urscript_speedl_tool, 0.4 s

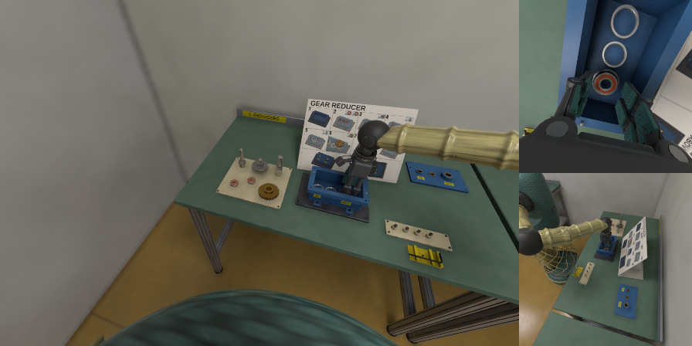R 336 596 511, 0 100 1, 31 -1 95, 50. Base. Camera 667, 0 72 70, 100 0 0

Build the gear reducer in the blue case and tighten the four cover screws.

speedl(in_tool([0.110, -0.008, -0.134, 0.00, 0.00, -0.31]), a=5)
rq_move(141)
set_base([0.000, 0.000, 0.000])
